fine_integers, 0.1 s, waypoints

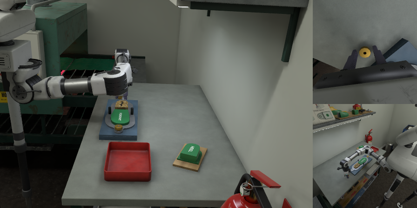R 599 322 15, 0 -1 -100, 77 -63 0, 46. Base. Camera 685 -1203 607, 6 92 -38, 100 -4 5
59877,32234,1455,28325,13424,-126,4580,0,0,0

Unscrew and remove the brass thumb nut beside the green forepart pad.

59926,32227,4854,28327,13420,-149,4580,-10,6,1
